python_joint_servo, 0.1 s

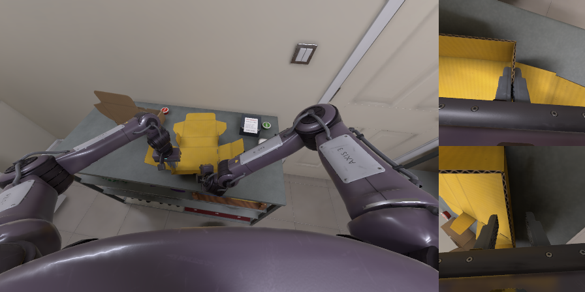R joints 80 7 -131 99 -16 -50 63, 434 83 40, 58 35 -74, -79 -1 -62, 40. L joints 55 44 -71 87 -83 -23 129, 466 225 59, -3 0 -100, -2 100 0, 2. Torso joints 858. Base. Head -1 55. Camera 129 1 708, 57 -1 -82, -1 -100 0
right.servo_j([1.388, 0.126, -2.293, 1.735, -0.276, -0.871, 1.095])
right.gripper.move(0.040)
left.servo_j([0.964, 0.762, -1.241, 1.524, -1.453, -0.402, 2.256])
left.gripper.move(0.002)
torso.move(0.858)
base.move(0.000, 0.000, 0.000)
head.move(-0.015, 0.958)

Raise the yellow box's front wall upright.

right.servo_j([1.387, 0.126, -2.289, 1.734, -0.282, -0.869, 1.096])
right.gripper.move(0.000)
left.servo_j([0.965, 0.755, -1.243, 1.512, -1.460, -0.399, 2.255])
left.gripper.move(0.000)
head.move(-0.013, 0.959)
